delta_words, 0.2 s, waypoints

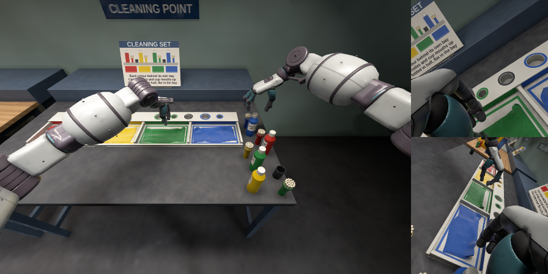R 268 436 635, 0 100 -1, -99 0 11, 69, tips 21 13 153, 30 103 155, 5 103 154. L -211 499 616, 0 100 0, 1 0 -100, 19, tips 21 -38 154, 30 -78 155, 6 -78 155. Base. Head 0 46. Camera 634, 0 72 70, 100 0 0

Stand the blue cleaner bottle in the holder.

R right 2 down 6 away 1 tipaway 1 open 1t500500500i500500500m500500500 L right 0t500500500i500500500m500500500 B500500500 E500500
